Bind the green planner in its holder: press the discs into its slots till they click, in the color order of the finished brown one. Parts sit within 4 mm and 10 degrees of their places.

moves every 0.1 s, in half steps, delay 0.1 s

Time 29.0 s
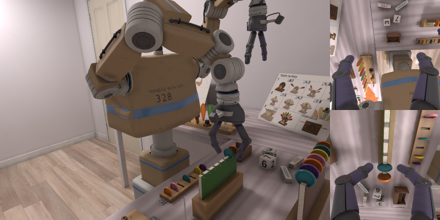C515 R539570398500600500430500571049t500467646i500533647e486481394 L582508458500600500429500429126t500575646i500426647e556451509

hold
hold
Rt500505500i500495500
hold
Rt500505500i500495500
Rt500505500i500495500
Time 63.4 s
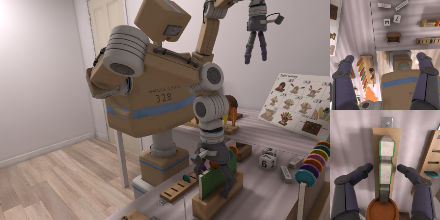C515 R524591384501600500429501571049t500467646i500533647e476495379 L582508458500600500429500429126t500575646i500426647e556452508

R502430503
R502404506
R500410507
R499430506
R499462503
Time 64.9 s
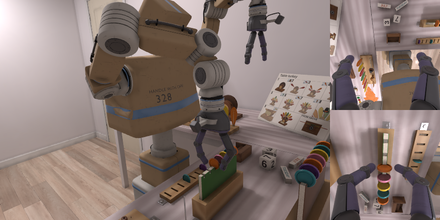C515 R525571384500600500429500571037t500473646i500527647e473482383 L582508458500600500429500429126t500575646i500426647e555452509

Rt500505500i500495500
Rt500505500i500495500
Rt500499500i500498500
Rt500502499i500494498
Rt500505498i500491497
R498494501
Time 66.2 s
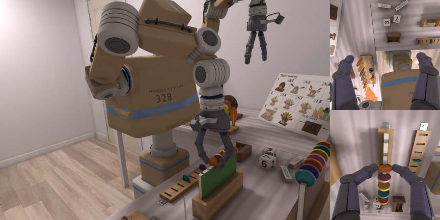C515 R525570384500600500429500571028t500477646i500521646e473482383 L582508458500600500429500429126t500575646i500426647e555452509

R496480505t500498500i500502500
R495456511t500496500i500504500
R490442538t500496500i500505500
R482442570t500497500
R484466598
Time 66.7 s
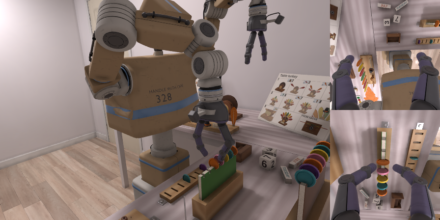C515 R524563387500600500429500571035t500473646i500525647e471478384 L582508458500600500429500429126t500575646i500426647e555452509

R490498608
R496528609i500501500e539506519
R501546605
R503564594
R503578580
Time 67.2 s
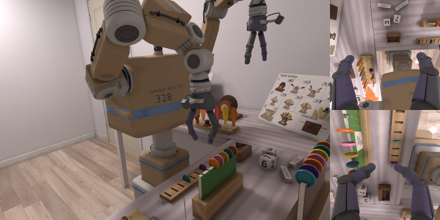C515 R522564413500600499429501571039t500472646i500527647e477476389 L582508458500600500429500429126t500575646i500426647e556452509

R502594561
R503600544
R499592524
R499578513
R498554504e516538499
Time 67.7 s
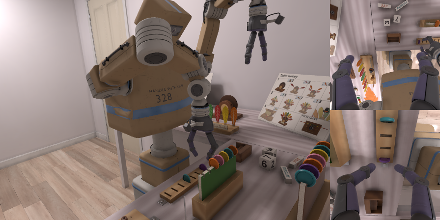C515 R523588427499600500429500571039t500472646i500527647e492492393 L582508458500600500429500429126t500575646i500426647e556452509

R498534501e510522501
R498514501
hold
hold
hold
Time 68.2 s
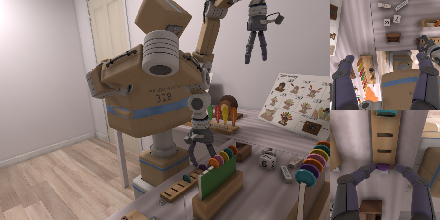C515 R523597428500600500429500571039t500472646i500527647e495497393 L582508458500600500429500429126t500575646i500426647e556451509

hold
R499498498t500505500i500495500
R502498496500502500500
Ri500495500
Rt500505500i500495500
Rt500505500i500495500
Rt500502500i500496499
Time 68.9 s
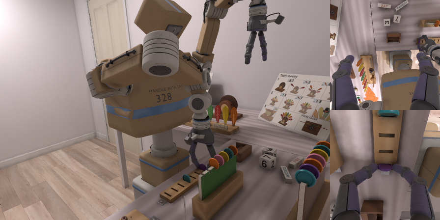C515 R524597427500600500430500571030t500477646i500523647e494497393 L582508458500600500429500429126t500575646i500426647e556452509

Rt500504498i500491497
R497498499
Rt500507498i500490497
R498494501
R498476501
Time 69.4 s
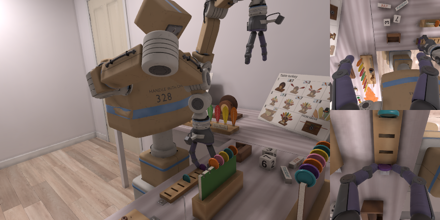C515 R524597427500600500430500571028t500478646i500521646e494497392 L582508458500600500429500429126t500575646i500426647e556452509

R498454501
R495424496
R491404489
R483400471
R473404453e429438480
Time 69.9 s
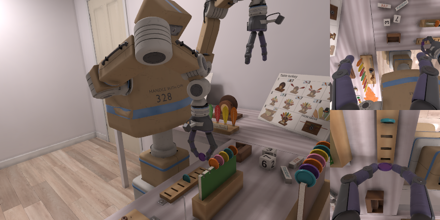C515 R523583426500600500430500571027t500478646i500521647e489488392 L582508458500600500429500429126t500575646i500426647e556451509

R469420432e422450473
R469438417
R474456407
R480468398
R494478394
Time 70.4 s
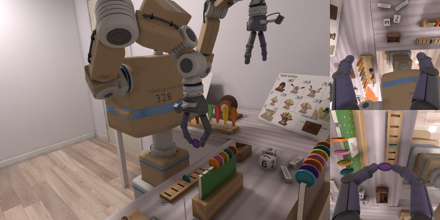C515 R516564407501600500430500571027t500478646i500521647e469477384 L582508458500600500429500429126t500575646i500426647e556452509

R508488396
R519502410
R525514433
R523518458
R515518480
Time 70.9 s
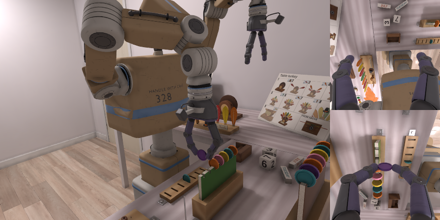C515 R518563383500600501430499571027t500478646i500521647e465479381 L582508458500600500429500429126t500575646i500426647e556452509

R507510496
hold
R499498503
hold
hold
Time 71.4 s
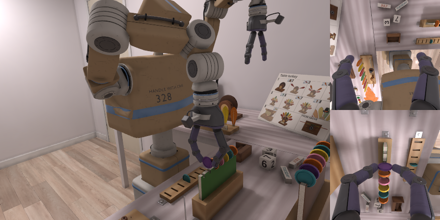C515 R520566380500600500430500571027t500478646i500521647e467481381 L582508458500600500429500429126t500575646i500426647e556451509

R499502503
R501508504
R499512503
R499512503
R499510503
R499506503
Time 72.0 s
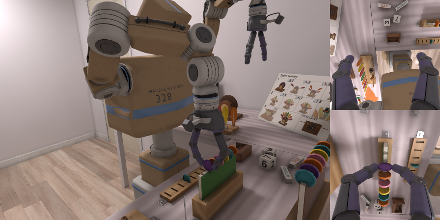C515 R520568380500600500430500571027t500478646i500521647e468482380 L582508458500600500429500429126t500575646i500426647e556452509

R499502503
hold
hold
hold
Rt500503499i500495499
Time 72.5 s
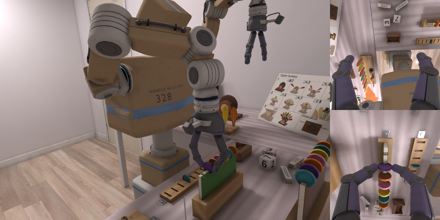C515 R521570380500600500430500571027t500478646i500521647e468483380 L582508458500600500429500429126t500575646i500426647e556451509

Rt500500499i500499500
Rt500498500i500502500
Rt500496500i500504500
Rt500490500i500511499
Rt500490500i500510500
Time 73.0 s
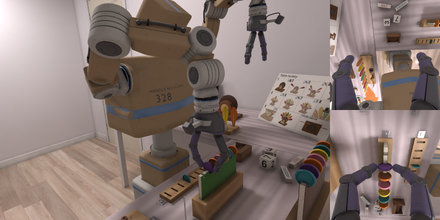C515 R521570380500600500430500571033t500475646i500524647e468483380 L582508458500600500429500429126t500575646i500426647e556451509

Rt500493500i500507500
Rt500498500
R497510502e506504501
R496534501e507516496
R496556501
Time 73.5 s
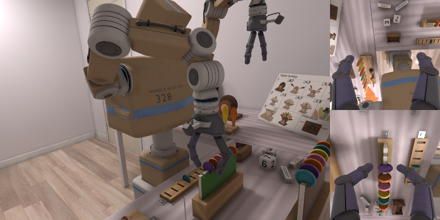C515 R520571380500600500430500571049t500467646i500532647e468483380 L582508458500600500429500429126t500575646i500426647e556452509

R496574498
R497572499
R497558502
R497542502
R497530502
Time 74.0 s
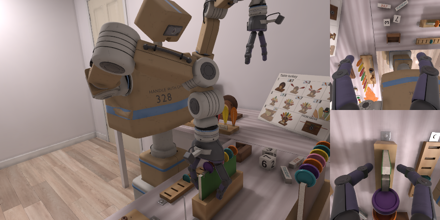C515 R520589379500600500430500571049t500467646i500532647e471493377 L582508458500600500429500429126t500575646i500426647e555452509

R497522502
R497520502
R495522503
hold
R497508502
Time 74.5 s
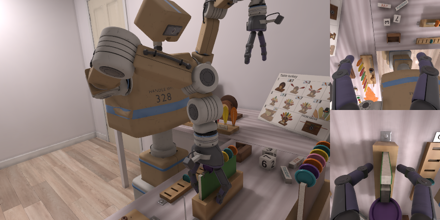C515 R520591379501600500430501571049t500467646i500532647e471495376 L582508459500600500429500429126t500575646i500426647e555452508

R498482501
R501448502 L498498501
R502412506
R501406509e490442521
R500418507
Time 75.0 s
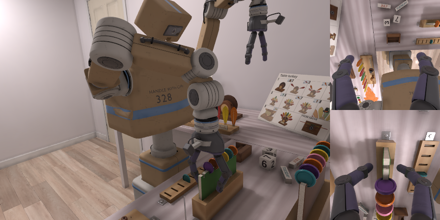C515 R520579379500600500430500571049t500467646i500532647e470490377 L582508458500600500429500429126t500575646i500426647e555452509

R501448504
R499474503
hold
hold
hold
Rt500505500i500495500
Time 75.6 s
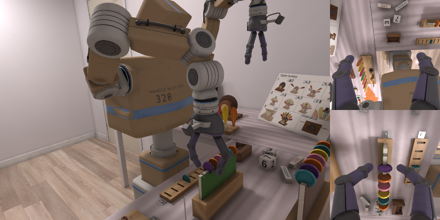C515 R520570380500600500430500571049t500467646i500532647e468483380 L582508458500600500429500429126t500575646i500426647e556452509

hold
Rt500505500i500495500
Rt500505500i500495500
Rt500505500i500495500
Rt500505500i500495500
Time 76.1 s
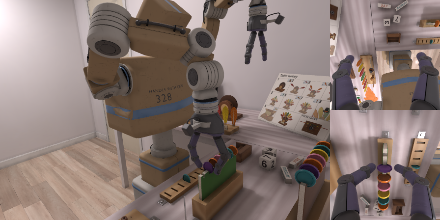C515 R520570380500600500430500571037t500473646i500526647e468483380 L582508458500600500429500429126t500575646i500426647e556452509

Rt500505500i500495500
Rt500505500i500495500
Rt500500499i500498500
Rt500503498i500495498
Rt500506498i500491497
Ri500492497
R499496503
R499492503
R499490503
